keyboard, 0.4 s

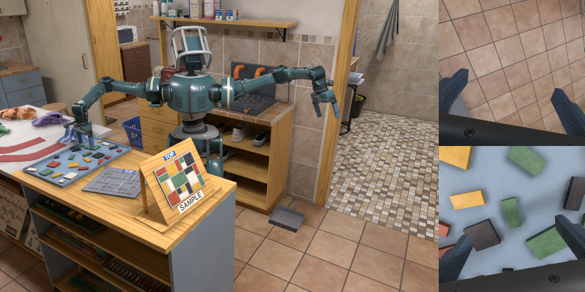R -758 821 1720, 1 100 -1, -78 1 63, 109. L 520 573 1515, 34 93 -14, 43 -28 -86, 110. Base. Camera 1756, 0 44 90, 100 0 0

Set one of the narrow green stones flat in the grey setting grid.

R> a1 f11 s1 x58
